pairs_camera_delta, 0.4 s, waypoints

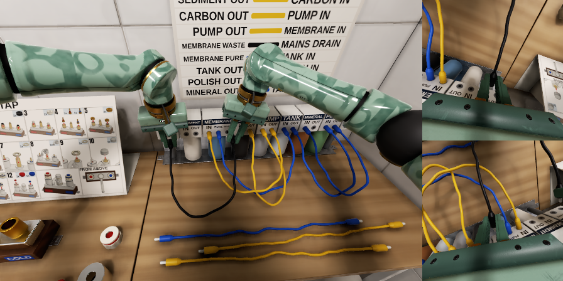R 65 -8 529, -25 76 60, -97 -19 -16, 13. L -116 5 517, -1 65 76, -99 12 -12, 13. Base. Head -5 39. Camera 491, 0 -78 -63

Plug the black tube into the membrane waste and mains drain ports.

R: position x=-5 y=+4 z=+25 rotation rx=+0.6 ry=-2.9 rz=-1.9 grip=-13 | L: position x=-2 y=+3 z=+24 rotation rx=+0.3 ry=+2.7 rz=+2.5 grip=-13 | base forward=+0 left=+0 turn_left=+0.0 | head pan=-0.1 tilt=+0.1
